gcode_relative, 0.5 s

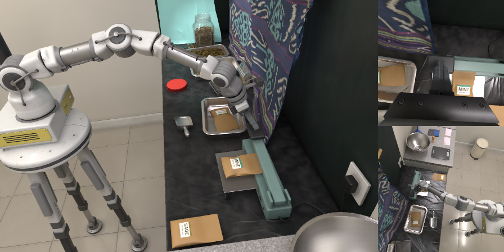R 783 -124 149, 44 0 -90, -1 -100 0, 0. Camera 545 -879 798, 1 78 -63, 99 -9 -10

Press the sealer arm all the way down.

G91 G1 X-0.3 Y2.8 Z-21.3
